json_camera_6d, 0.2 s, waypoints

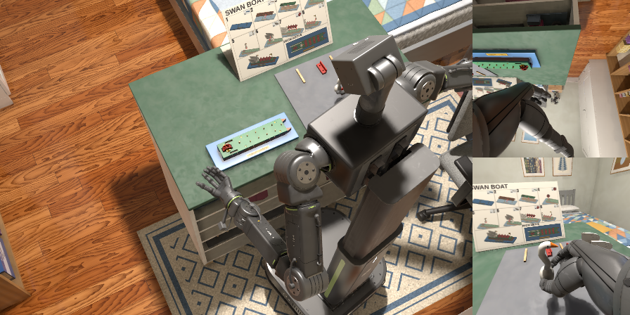R 382 -258 2092, -66 27 70, 10 -90 43, 11, tips 13 22 104, 13 55 105, 6 38 53, -9 35 48, -18 34 43. L -109 68 1802, -85 -52 -3, -15 29 -94, 81, tips 13 10 103, 18 -89 104, 3 -90 105, -11 -90 102, -24 -88 86. Base. Camera 1866, -3 -44 -90
{"right": {"position": [0.382, -0.258, 2.092], "rotation": [-0.749, -0.352, -0.562, 0.096, -0.896, 0.434], "gripper": 0.011, "thumb": [0.013, 0.022, 0.104], "index": [0.013, 0.055, 0.105], "middle": [0.006, 0.038, 0.053], "ring": [-0.009, 0.035, 0.048], "little": [-0.018, 0.034, 0.043]}, "left": {"position": [-0.109, 0.068, 1.802], "rotation": [-0.500, 0.802, 0.327, -0.149, 0.292, -0.945], "gripper": 0.081, "thumb": [0.013, 0.010, 0.103], "index": [0.018, -0.089, 0.104], "middle": [0.003, -0.090, 0.105], "ring": [-0.011, -0.090, 0.102], "little": [-0.024, -0.088, 0.086]}, "base": [0.000, 0.000, 0.000]}

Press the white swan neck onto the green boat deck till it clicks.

{"right": {"position": [0.318, -0.231, 2.072], "rotation": [-0.747, -0.351, -0.564, 0.090, -0.895, 0.437], "gripper": 0.000, "thumb": [0.014, 0.033, 0.101], "index": [0.015, 0.044, 0.102], "middle": [0.006, 0.037, 0.053], "ring": [-0.009, 0.035, 0.047], "little": [-0.018, 0.035, 0.043]}, "left": {"position": [-0.109, 0.068, 1.802], "rotation": [-0.500, 0.802, 0.327, -0.150, 0.292, -0.945], "gripper": 0.081, "thumb": [0.013, 0.010, 0.103], "index": [0.018, -0.089, 0.104], "middle": [0.003, -0.089, 0.105], "ring": [-0.011, -0.090, 0.102], "little": [-0.024, -0.088, 0.086]}, "base": [0.000, 0.000, 0.000]}
